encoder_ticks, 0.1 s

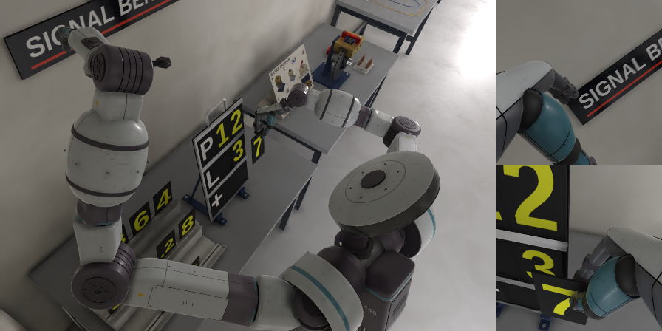R joints 81 67 -63 98 92 -59 26, 709 -331 336, -24 41 -88, 97 17 -18, 0, tips 21 47 153, 30 66 154, 6 67 154. L joints 120 46 -36 94 55 -98 28, 717 338 962, 50 1 -87, -87 0 -50, 119, tips 21 14 152, 30 -130 154, 6 -130 154. Torso joints 509. Camera -5 595 1511, 40 -50 -77, -68 -73 11
2975,2810,1326,3164,3100,1377,2347,0,21,47,153,30,66,154,6,67,154,3410,2567,1634,3118,2669,932,2363,119,21,14,152,30,-130,154,6,-130,154,509

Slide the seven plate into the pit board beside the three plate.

2985,2766,1337,3061,3115,1353,2279,0,23,57,150,30,58,152,6,66,153,3410,2568,1634,3117,2670,932,2363,119,21,14,152,30,-130,154,6,-130,154,509
